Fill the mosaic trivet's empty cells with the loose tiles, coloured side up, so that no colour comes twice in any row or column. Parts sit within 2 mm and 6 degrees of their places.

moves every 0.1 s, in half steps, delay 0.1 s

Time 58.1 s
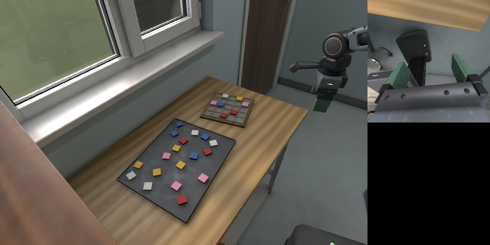C542 R602615399500600501538499592094e634530329

hold
B502500495
B509500482
B517499464
R498502502 B525499446
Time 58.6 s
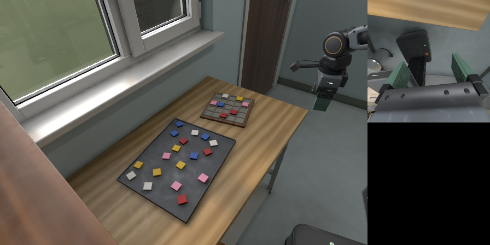C542 R604615403500600501543499590094e632530331

B530498436
R502500502 B533498431
B533498431
B530498439
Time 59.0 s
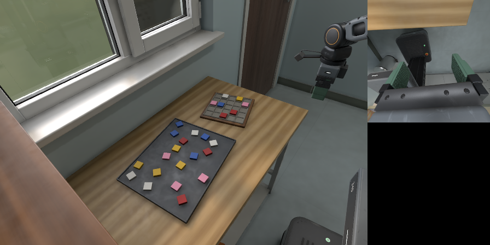C542 R615615420500600500561500579094e627530342

B525499449
B518499465
R500498498 B509500482
B508500496
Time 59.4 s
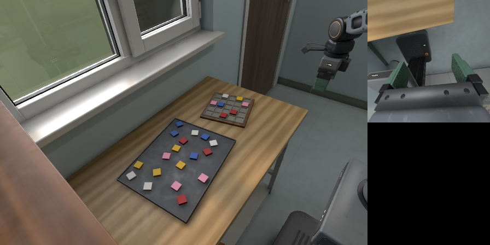C542 R620615426500600500568500573094e625530349

B518500503
R496502502 B534500504
B547500505
B555500506
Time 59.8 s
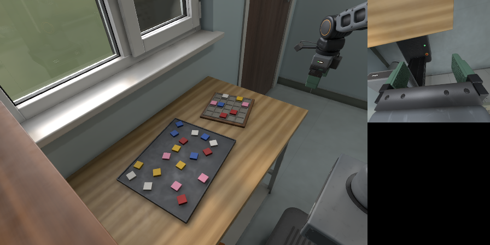C542 R607615436500600500567500574094e615530357

B558500506
B554500505
B546500504
B532500503
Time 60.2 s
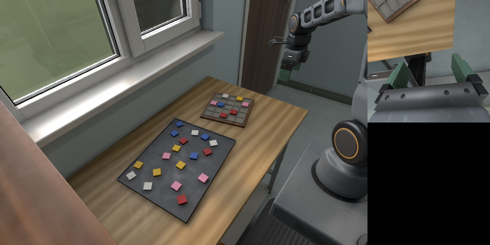C542 R591615449500600500567500575094e598530372

B516500502
hold
hold
hold
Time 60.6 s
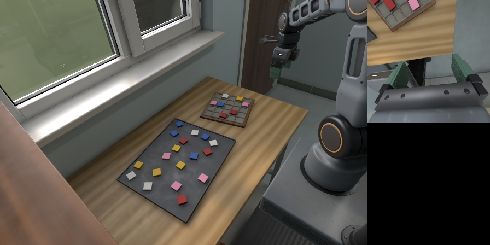C542 R588615451500600500566499575094e595530374

hold
hold
R492504495 B500500500
R481508487500498500460
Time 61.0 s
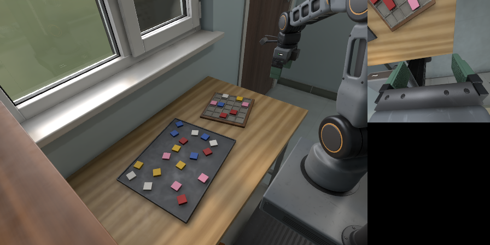C542 R587615451500600500566500575094e595530374

R466514474500492500460
R452522465500484500460
R435530454500474500500
R424534447500468500460
